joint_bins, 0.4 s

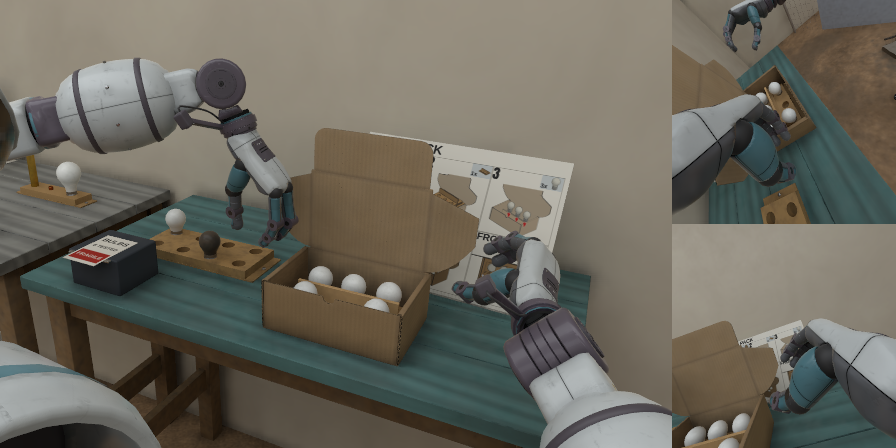R joints 69 65 -31 116 30 -20 93, 816 -257 173, 52 75 -42, 83 -32 46, 60, tips 21 18 153, 30 98 155, 6 98 154. L joints 129 42 -80 90 103 -81 -37, 792 146 154, 3 24 -97, -11 97 23, 42, tips 21 -27 153, 34 -89 155, 9 -89 154. Torso joints 273. Base. Camera 23 -446 561, 81 45 -38, 49 -87 3

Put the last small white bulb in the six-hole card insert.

128 128 128 128 128 128 128 128 128 128 128 128 128 128 128 128 128 121 149 135 109 135 132 96 91 128 128 128 128 128 128 128 128 128 129 128 128 128
